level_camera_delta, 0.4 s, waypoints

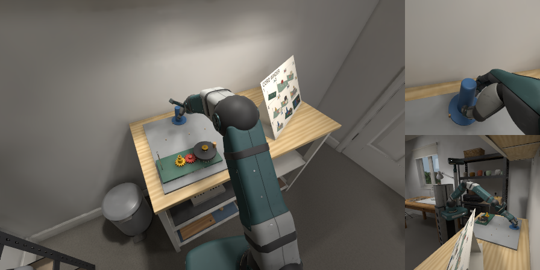R -121 578 727, -50 86 12, 25 0 97, 34, tips 16 25 123, 23 74 125, 6 73 124. Base. Camera 630, 0 71 71, 100 0 0

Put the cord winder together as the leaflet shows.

R495509501500500500514t500491501i500505501m500505501 B500500500
